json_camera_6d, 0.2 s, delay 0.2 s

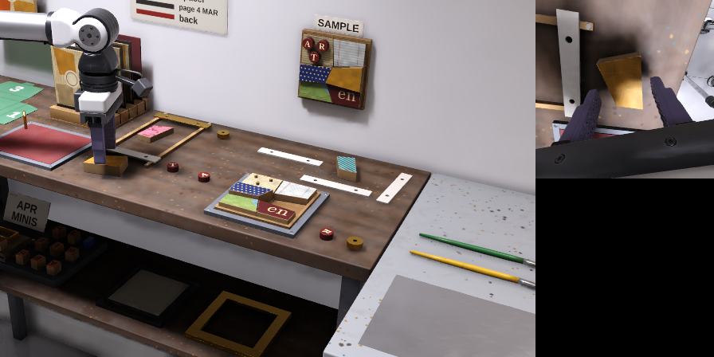R -301 -53 1315, -3 90 44, -7 44 -90, 59. Camera 592, 5 -89 -44
{"arm": {"position": [-0.301, -0.053, 1.315], "rotation": [0.997, 0.059, -0.047, -0.068, 0.438, -0.897], "gripper": 0.059}}

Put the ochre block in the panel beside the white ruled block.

{"arm": {"position": [-0.303, -0.048, 1.316], "rotation": [0.997, 0.060, -0.046, -0.068, 0.438, -0.896], "gripper": 0.059}}
